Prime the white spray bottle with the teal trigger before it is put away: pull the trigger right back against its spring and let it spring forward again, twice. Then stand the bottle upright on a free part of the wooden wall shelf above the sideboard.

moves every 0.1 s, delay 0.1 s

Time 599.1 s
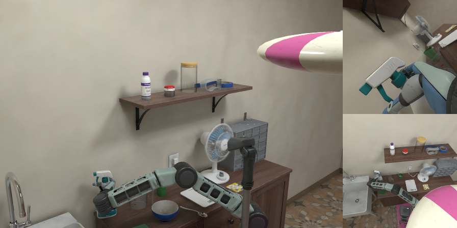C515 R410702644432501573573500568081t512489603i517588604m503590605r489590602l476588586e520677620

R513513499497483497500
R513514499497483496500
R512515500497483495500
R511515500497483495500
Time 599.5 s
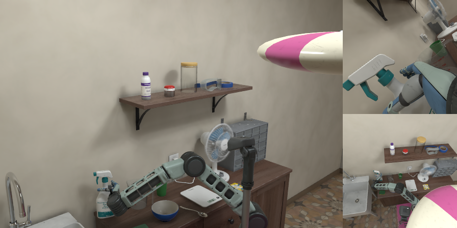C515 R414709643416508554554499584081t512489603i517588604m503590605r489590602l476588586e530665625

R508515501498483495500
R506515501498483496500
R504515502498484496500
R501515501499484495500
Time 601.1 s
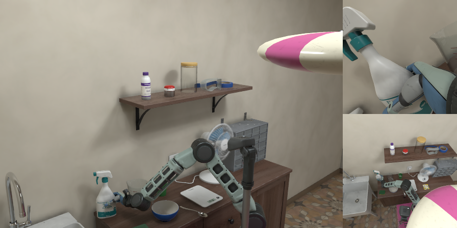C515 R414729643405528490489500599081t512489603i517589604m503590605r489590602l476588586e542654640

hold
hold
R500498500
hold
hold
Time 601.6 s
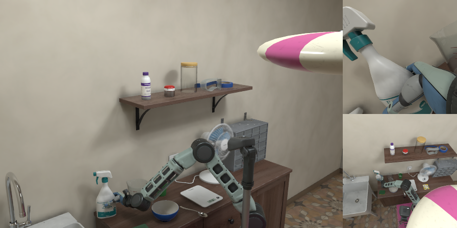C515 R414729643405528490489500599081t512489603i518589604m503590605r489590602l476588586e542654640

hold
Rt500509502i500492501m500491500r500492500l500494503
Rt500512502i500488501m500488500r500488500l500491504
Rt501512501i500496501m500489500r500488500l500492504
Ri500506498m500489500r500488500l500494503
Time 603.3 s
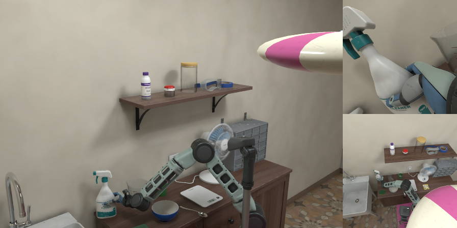C515 R414729643405528490489500599050t514507606i518569607m503570605r490570602l477573592e542654640

Ri499485498r500494500l501500500
R503494498
R505486493500501501500
R509474488500502501500t501543488r501493499
R514462485
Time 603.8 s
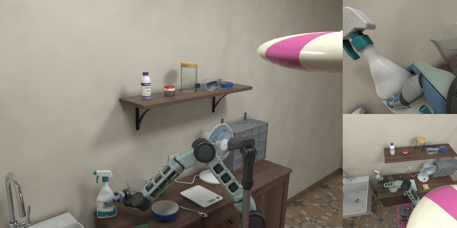C515 R415726641404528491490500600050t512507606i516569607m503570605r489571602l477573592e543653639

R520453484500502500500
R524450485500502500500
R526450487
R527451489500501501500
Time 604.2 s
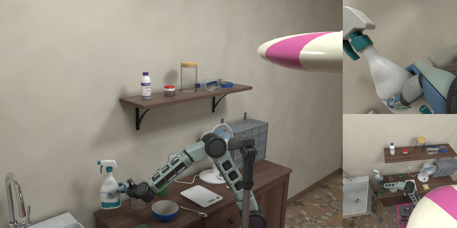C515 R424707635404528493493500600050t512507606i516569607m503570605r489571602l477574592e556645635

R528452490
R529452490i501485499m501483496l499499500
R530453492500500500500
R531453492
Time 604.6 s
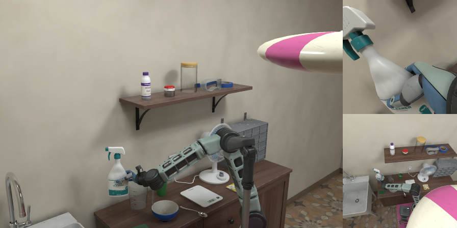C515 R436687630404527494494500600050t512507606i517569607m503570605r489571602l477573592e573637633

R530453492500499500500
R530452492
R529452492500499500500
R528452492500498500500
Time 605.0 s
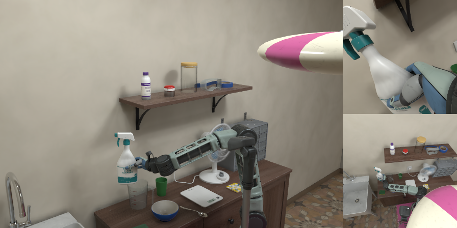C515 R448667627404528493493500600050t512507606i517569607m503570605r489571602l477573592e592633632

R528452493
R527452493500498501500
R526450493500497501500
R524450494500497500500
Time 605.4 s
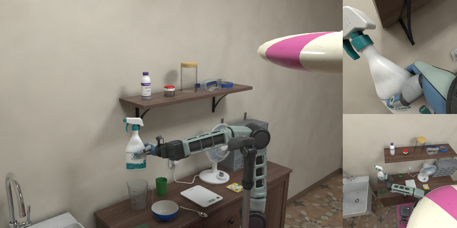C515 R460647624404527490489500599050t512507606i517569607m503570605r489571602l477573592e607631631

R523449495500497500500
R523449496500497500500
R522448497500497500500
R520447498500496501500
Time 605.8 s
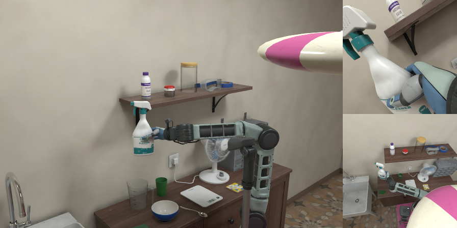C515 R470626622405528485485500599050t512507606i517569607m503570605r489571602l477573592e618631630

R519447499500496501500
R518446501500496500500
R517447503500495500500
R515447505500495501500
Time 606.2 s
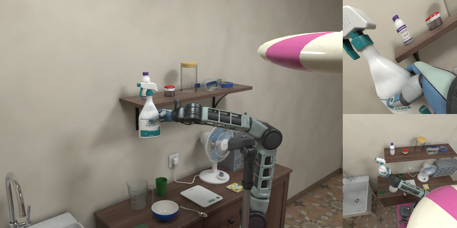C515 R478603622406528479479500598050t512507606i517569607m503570605r489571602l477573592e622631631

R515447509500495501500t504543488r500493499
R513448512500495500500
R512448516500494500500
R511450521500493501500
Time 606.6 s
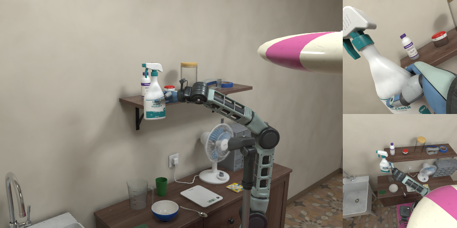C515 R483581627408528472471501596050t513507606i517569607m503570605r489571602l477573592e619631632

R509458524501493501500t502543488r501494500
R507468525501494501500
R505476525500495500500
R505482520500496501500
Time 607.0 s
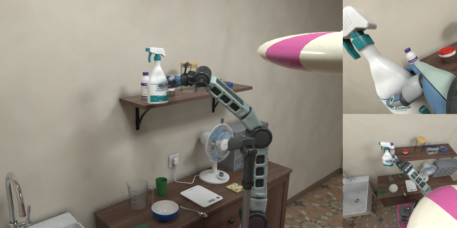C515 R486565637411528463462500592050t513507606i517570607m503570605r489571602l477573592e611631633

R503490513500497501500r501492499
R502495508
R500498506500499500500
R501498507500499500500r501494499
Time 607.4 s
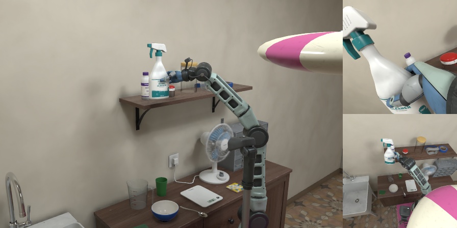C515 R487562643413527460458500591050t513507606i517570607m503570605r489571602l477573592e608631636

R502497506
R502497506500499500500
R501497507500498500500
R501497506
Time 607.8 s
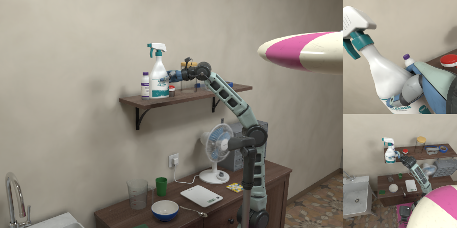C515 R487562646414528458456500590050t513507606i517570607m503570605r489571602l477573592e607631639

R502497506
R501497506500499500500
R501498510500498500500
R501501520500497500500
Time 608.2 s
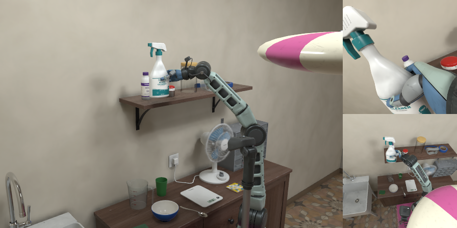C515 R487561650415528456454500589050t513507606i517570607m503570605r489571602l477573592e607631642

R501504530500496500500e504503532
R500507531500496500500t501543488r500493500l500501500e504505540
R500508526500496500500e503507538
R500507522500497500500e502507533
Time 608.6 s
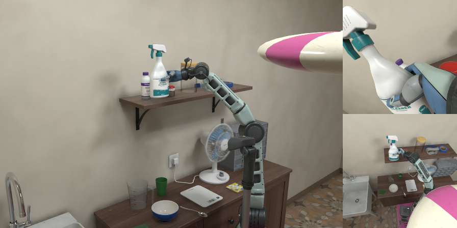C515 R487564662417528452450500586050t512507606i517570607m503570605r489571602l477574592e607633654

R500506520500498500500e501507529
R500505516500498500500e500507526
R500504512500498500500e499507523
R501502510500498500500e499506518
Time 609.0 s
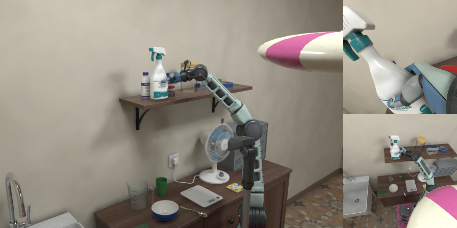C515 R486568671419528449447500585050t511507606i517570607m503570605r489571602l477575592e607636667

R501501507e499504512
Rt504543489r501492499l499498500
hold
hold
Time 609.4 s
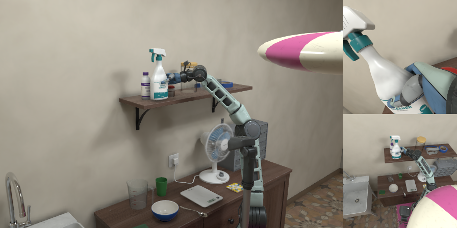C515 R486569673420528448445500584050t511507606i517569607m503570605r489571602l476573592e607638673

Rt505543488l500498500
hold
hold
R501498498
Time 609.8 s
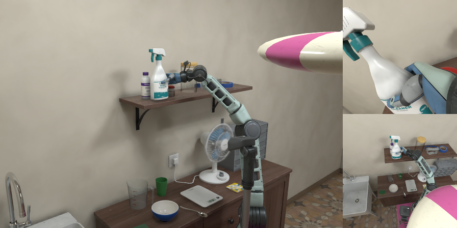C515 R486569673420528448445500584050t512507606i517570607m503570605r489571602l476572592e607638673

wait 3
R501499498
R502501498e503502506
R502502498e503503509
R501502499e502503509
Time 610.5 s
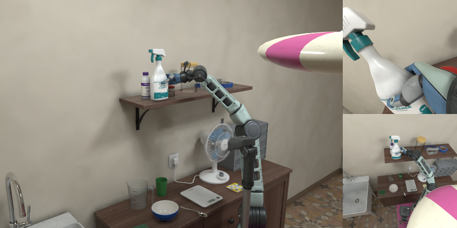C515 R486569673420528448445500584050t512507606i517570607m503570605r489571602l476572592e607638674

R501502498
R501503499
R501503498
R500497499
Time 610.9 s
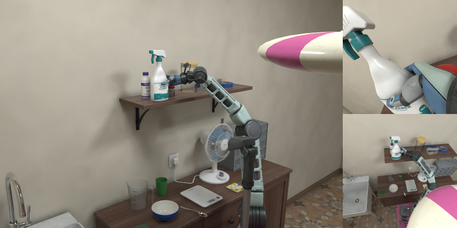C515 R486571673419528448445499584050t513507606i518570607m503570605r490571602l476572592e609639676

hold
hold
hold
hold
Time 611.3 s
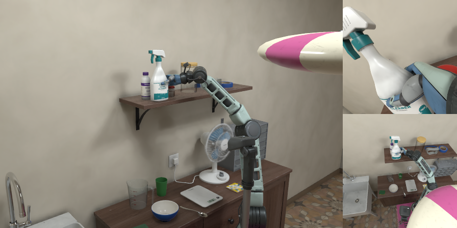C515 R486571673420528448445500584050t513507606i517570607m503570605r489571602l476572592e608639676

hold
R501499498t501525497i500491500m501490499r500496500
Rt500502500i500499500m500499500r500499500
Rt500499500i500501500m500501500r500501500l500501500
Rt500498501i500503501m500503500r500503500
Rt501498501i500504501m500504500r500504500l500503500
